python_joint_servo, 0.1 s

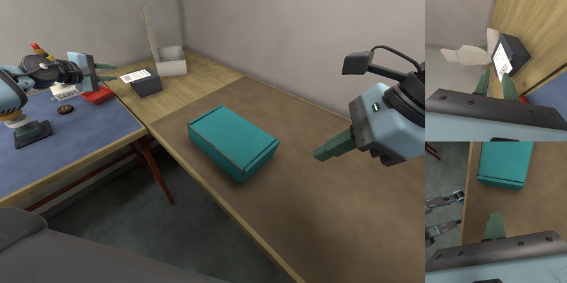R joints 147 51 -94 121 -67 75 -8, 438 -146 162, 7 33 -94, 98 -21 0, 0. L joints 132 71 -107 77 -56 17 59, 707 517 130, 90 -22 -37, -36 8 -93, 27. Torso joints 318. Base. Head 13 48. Camera 218 17 396, 65 15 -75, 22 -98 0
right.servo_j([2.559, 0.888, -1.643, 2.106, -1.169, 1.314, -0.141])
right.gripper.move(0.000)
left.servo_j([2.302, 1.243, -1.863, 1.340, -0.981, 0.289, 1.035])
left.gripper.move(0.027)
torso.move(0.318)
base.move(0.000, 0.000, 0.000)
head.move(0.222, 0.844)

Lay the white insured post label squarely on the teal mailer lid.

right.servo_j([2.559, 0.889, -1.643, 2.107, -1.169, 1.314, -0.141])
left.servo_j([2.227, 1.223, -1.767, 1.254, -0.878, 0.342, 0.899])
head.move(0.223, 0.844)
